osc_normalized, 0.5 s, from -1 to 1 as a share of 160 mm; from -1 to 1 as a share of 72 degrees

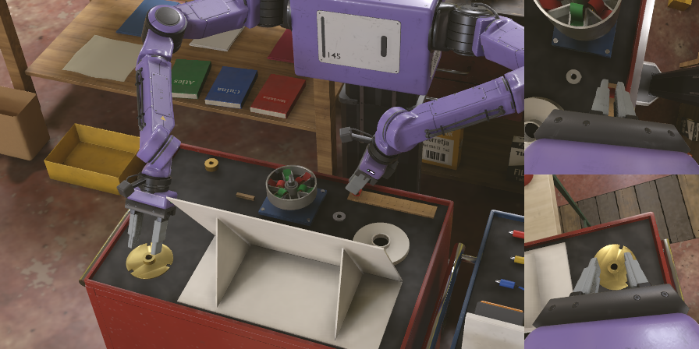R 731 -293 55, 56 -4 -83, -7 -100 0, 45. L 419 74 38, -1 -47 -88, -100 2 0, 14. Base. Camera 1761 472 1403, -66 -31 -69, -35 93 -8

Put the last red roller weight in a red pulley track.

[0.000, 0.000, 0.000, 0.000, 0.000, 0.000, 0.04, 0.047, -0.022, 0.402, -0.004, -0.021, 0.410, 0.82, 0.000, 0.000, 0.000]
